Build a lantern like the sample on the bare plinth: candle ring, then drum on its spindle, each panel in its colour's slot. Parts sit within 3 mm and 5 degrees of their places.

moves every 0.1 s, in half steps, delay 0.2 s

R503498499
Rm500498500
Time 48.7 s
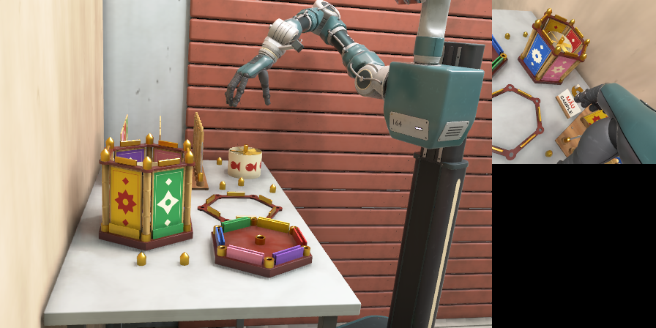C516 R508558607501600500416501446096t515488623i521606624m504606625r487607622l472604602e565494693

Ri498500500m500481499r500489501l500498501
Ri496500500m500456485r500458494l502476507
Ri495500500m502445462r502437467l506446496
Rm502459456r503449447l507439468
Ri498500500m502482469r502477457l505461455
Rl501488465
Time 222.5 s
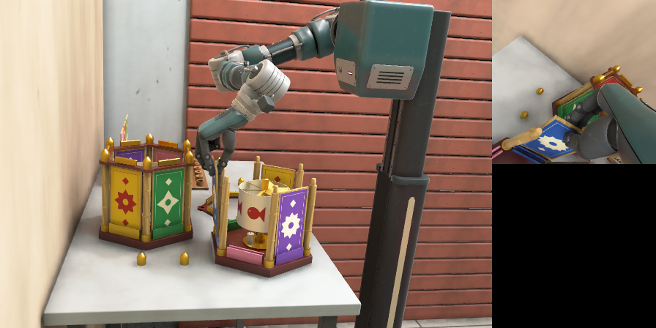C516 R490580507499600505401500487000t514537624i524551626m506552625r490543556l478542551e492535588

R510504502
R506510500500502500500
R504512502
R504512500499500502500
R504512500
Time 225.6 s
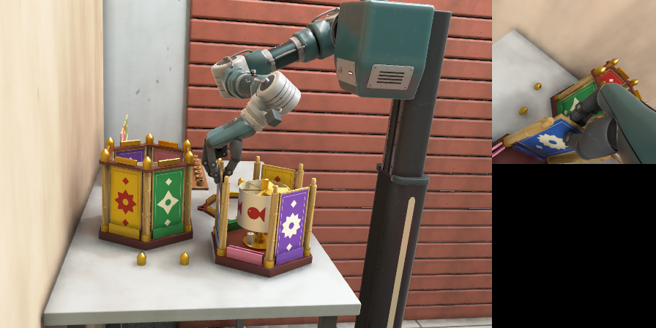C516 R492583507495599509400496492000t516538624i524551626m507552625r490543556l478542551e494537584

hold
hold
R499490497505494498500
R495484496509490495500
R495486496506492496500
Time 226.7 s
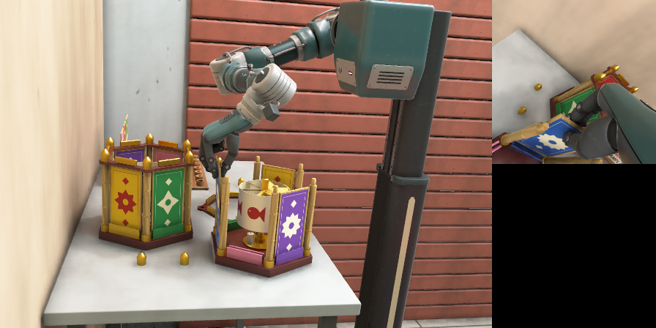C516 R491581507497599513401499487000t516537624i524551626m507552625r490543556l478542551e493535584

R506508500
R504512500
R504512502501500503500
R504512502
R506512500499500502500
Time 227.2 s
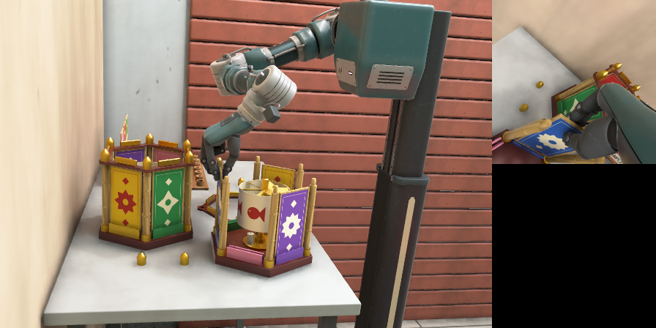C516 R492583507498599513401500487000t516537624i524551626m507552625r490543556l478542551e494536584

R504510500499500502500
R504508500497500503500
R506506500495500502500
R509506504492500503500
R510504506493500506500t500514495i498493498
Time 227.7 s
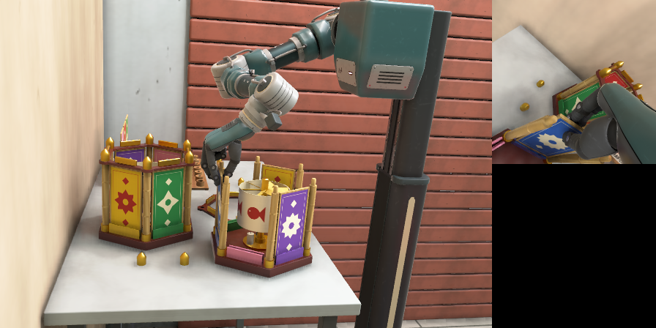C516 R493586507496599511401498487000t516537624i524551626m507552625r490543556l478542551e494538585

R510506506495500507500
R510508506
R508510506498500504500
R507510505498500504500
R504510502
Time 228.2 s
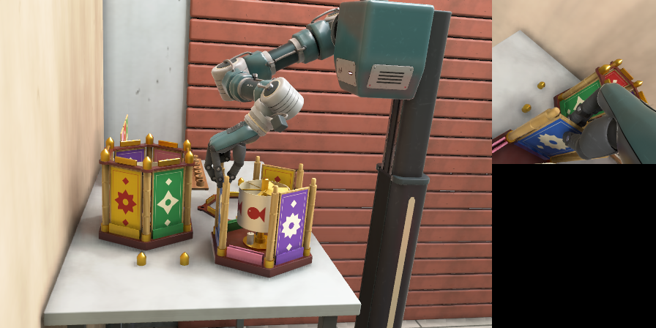C516 R495587509492599507401493487000t515537624i523551626m507552625r490543556l478542551e494540587

R504512502499500502500e499498502
R502508501
hold
hold
hold
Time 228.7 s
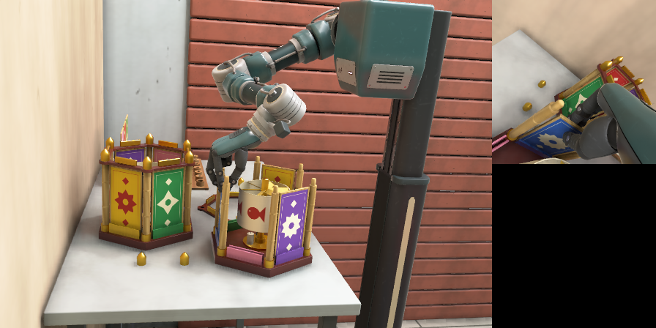C516 R495589509491599506401491487000t515537624i523551626m507552625r490543556l478542551e494540587

hold
R503502499
hold
R503502499
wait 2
Rt500509497i499496499m499497499
R503500499t500501500i500499500m500499500
Rt500499500i500501500m500501500
R503498499t500499500i500502501m500502500
Rt500499499i500502500m500502499
R502492501t500498500i499503500m500503500
R502470501t500493500i499505499m500508500r500498502l500499501
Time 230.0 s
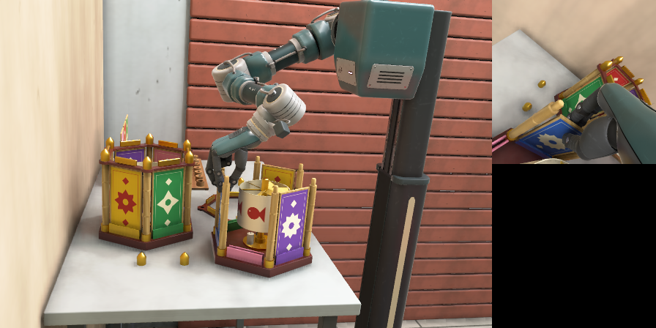C516 R495589509491599507401492487003t515535624i523553626m506554625r490543556l478542551e494540587

R497446501t500487500i500518498m500513500r500499504l501497503
R480436500t500490500i501516499r500497504l501498505
R459440504t500496500i501511500m500506500r500499506l500499503
R432444513t500502500l500500502e474454530
R415446523498498499500i500499500r500500504l500500502
